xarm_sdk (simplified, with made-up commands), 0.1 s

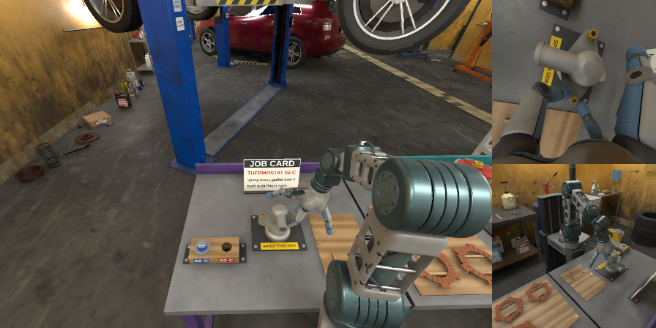R 506 -37 964, 14 24 -96, 87 -50 1, 18, tips 0 -19 156, 114 0 146, 0 19 156, -116 0 145. Base. Camera 27 158 1558, 79 -3 -61, -4 -100 0
arm.set_servo_cartesian([506.3, -36.7, 963.7, 179.6, -16.4, 60.4])
arm.set_gripper_position(96)
arm.move_thumb(0.0, -18.6, 156.0)
arm.move_index(114.3, 0.0, 145.6)
arm.move_middle(0.0, 18.5, 156.4)
arm.move_ring(-115.6, 0.0, 144.9)
base.move(0.0, 0.0, 0.0)

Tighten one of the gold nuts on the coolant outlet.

arm.set_servo_cartesian([507.6, -35.4, 963.8, 180.3, -16.2, 88.8])
arm.set_gripper_position(122)
arm.move_thumb(0.0, -20.5, 156.9)
arm.move_index(122.0, 0.0, 140.0)
arm.move_middle(0.0, 20.5, 157.4)
arm.move_ring(-122.0, 0.0, 139.9)
